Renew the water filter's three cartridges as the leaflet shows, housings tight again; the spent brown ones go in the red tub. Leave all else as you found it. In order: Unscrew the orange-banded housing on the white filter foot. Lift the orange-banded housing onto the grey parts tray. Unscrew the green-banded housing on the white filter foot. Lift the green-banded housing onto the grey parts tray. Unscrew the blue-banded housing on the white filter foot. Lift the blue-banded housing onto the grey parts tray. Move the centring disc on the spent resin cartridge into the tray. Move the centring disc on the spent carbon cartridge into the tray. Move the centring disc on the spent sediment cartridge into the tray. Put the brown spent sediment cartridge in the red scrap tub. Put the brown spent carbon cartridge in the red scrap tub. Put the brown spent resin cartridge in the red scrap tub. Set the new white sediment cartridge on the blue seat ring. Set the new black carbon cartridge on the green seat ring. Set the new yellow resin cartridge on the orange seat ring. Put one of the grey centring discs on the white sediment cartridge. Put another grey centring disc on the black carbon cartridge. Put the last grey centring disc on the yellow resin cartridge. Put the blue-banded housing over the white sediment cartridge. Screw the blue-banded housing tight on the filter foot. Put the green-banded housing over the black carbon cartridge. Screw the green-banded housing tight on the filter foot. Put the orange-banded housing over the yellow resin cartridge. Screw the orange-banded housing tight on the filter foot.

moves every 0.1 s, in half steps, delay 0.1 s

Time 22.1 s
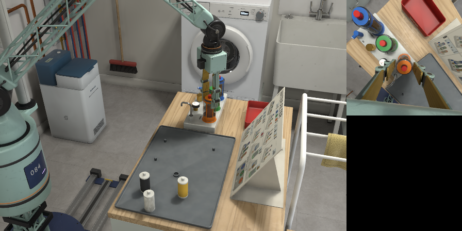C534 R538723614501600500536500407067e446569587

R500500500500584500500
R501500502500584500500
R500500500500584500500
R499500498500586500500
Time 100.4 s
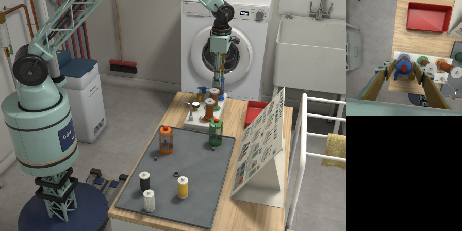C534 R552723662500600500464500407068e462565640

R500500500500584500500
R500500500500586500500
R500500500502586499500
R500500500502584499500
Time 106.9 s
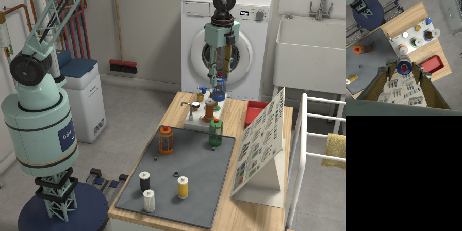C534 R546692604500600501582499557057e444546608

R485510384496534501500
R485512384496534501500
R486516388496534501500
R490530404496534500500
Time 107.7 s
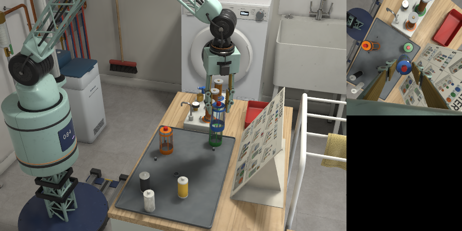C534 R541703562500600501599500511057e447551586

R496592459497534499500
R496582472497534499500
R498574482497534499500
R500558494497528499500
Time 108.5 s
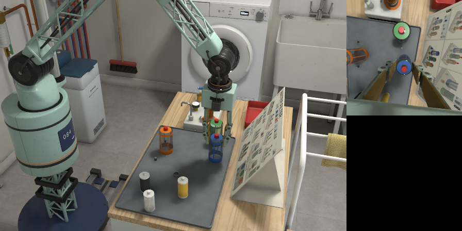C534 R540733552500600500596500471057e460565577

hold
hold
R500502500502500499517
hold
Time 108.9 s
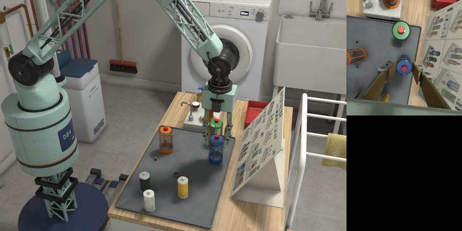C534 R540733552500600500596500471057e460565577

hold
hold
hold
hold
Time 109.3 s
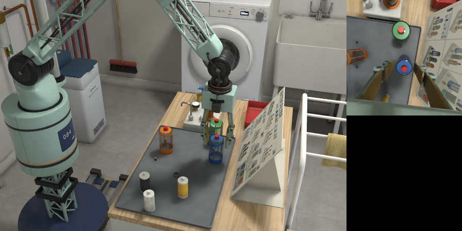C534 R540734552500600500596500471074e460565577

hold
R500498500
R500492500
R500478500
R500456500
R500430500
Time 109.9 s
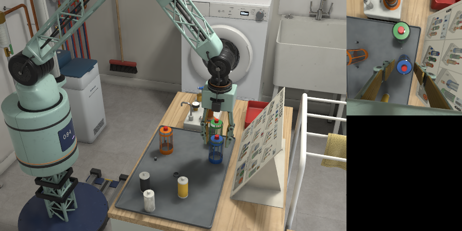C534 R540732552500600500596500471074e459564577

R499422513
R498430535
R499452566499500503488
R500470594
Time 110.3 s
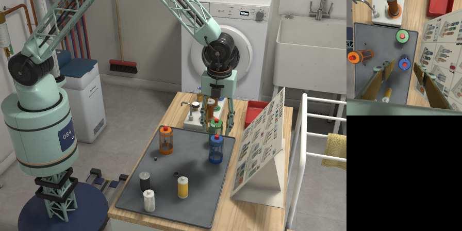C534 R539717555501600500596499471074e452557581

R499482611
R496488617
R497490618
R499492618
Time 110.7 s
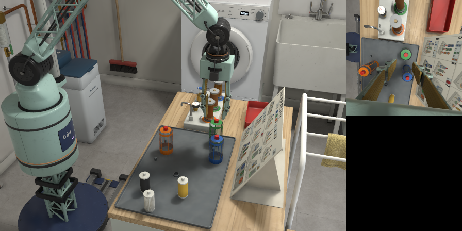C534 R539713577500600499596500471062e450552594

R498494616
R497496614
R498502603504500500500
R498508586
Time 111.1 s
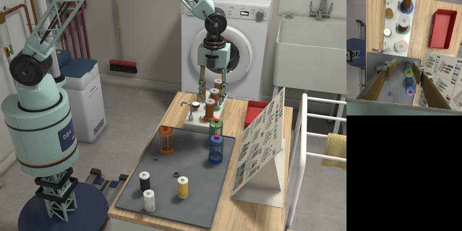C534 R538711600500600498596500471062e449550607

R499514560
R500518534
R500516513
R501510502
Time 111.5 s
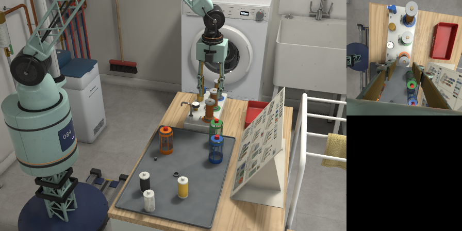C534 R538713614500600499596500471062e449550614

hold
hold
R502508499
R503516501
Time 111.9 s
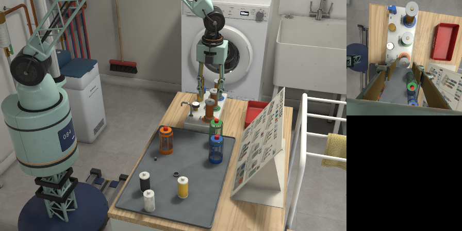C534 R538715614500600500596500471062e450551613

R503526501
R500528500
R500524500
R500516500
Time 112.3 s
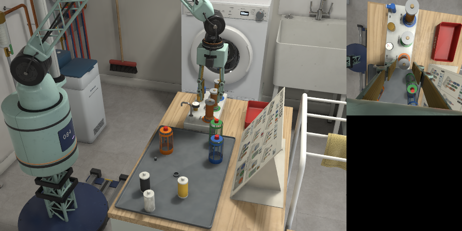C534 R538719614500600500596500471062e453553613

hold
hold
R500500500499500498474
hold
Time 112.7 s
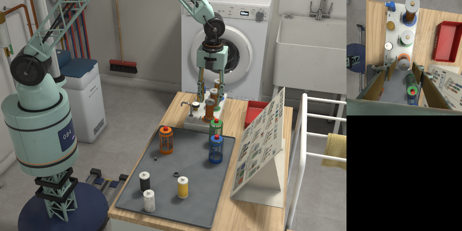C534 R538721614500600500596500471062e454554613

hold
hold
hold
hold
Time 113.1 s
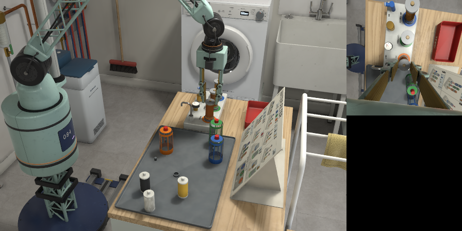C534 R538721614500600500596500471045e454554614

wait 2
R500486500
R497472499
R495452491
R492446477
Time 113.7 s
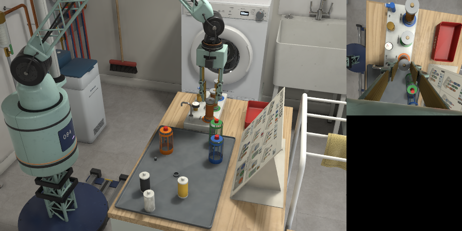C534 R538718614500600500596499471045e452552614

R480460452501500502500
R469488426
R462514408
R457522401
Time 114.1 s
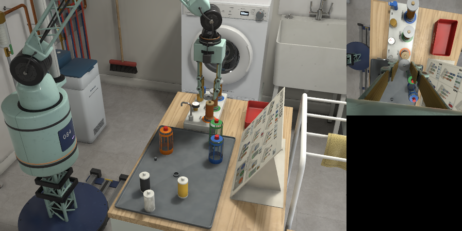C534 R534711606501600500596499471045e446547609

R456530399
R456536399
R458548405
R460560410
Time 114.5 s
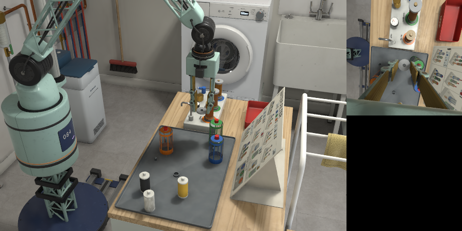C534 R526717585501600502596500471045e444547597

R464572420
R466578425
R471582434
R477578444
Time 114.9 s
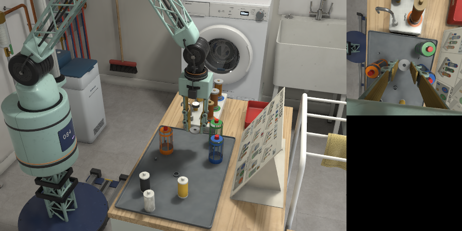C534 R518731568500600502596500471045e449552585

R484572461
R488566474
R495554487
R499544496
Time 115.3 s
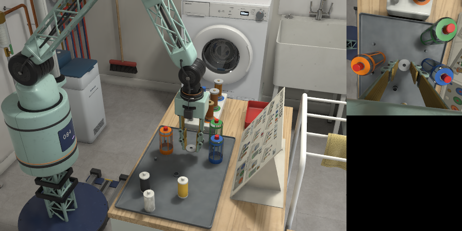C534 R514746559500600501596500471045e455561577

R501530502
R501520502
R500508500
hold
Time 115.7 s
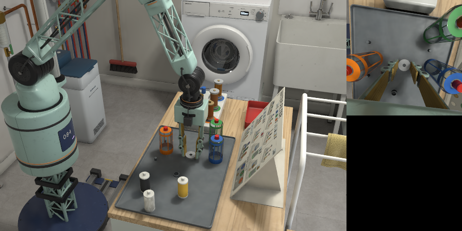C534 R514753558500600500596500471045e460565576

hold
hold
R500500500500500500517
hold
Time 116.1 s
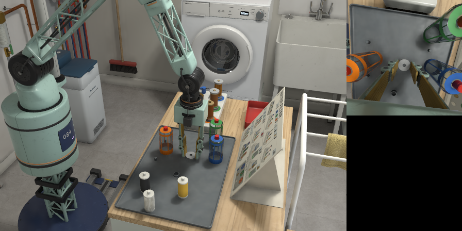C534 R514753558500600500596500471045e460565576

hold
hold
hold
hold
R500492500
